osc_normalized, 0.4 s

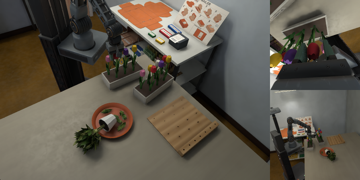R 370 -125 257, 0 1 -100, -68 -73 0, 47. Base. Camera 787 -965 1058, -20 61 -77, 93 36 5

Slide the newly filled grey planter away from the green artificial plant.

[-0.001, -0.001, 0.087, 0.000, 0.000, 0.000, 0.00, 0.000, 0.000, 0.000]
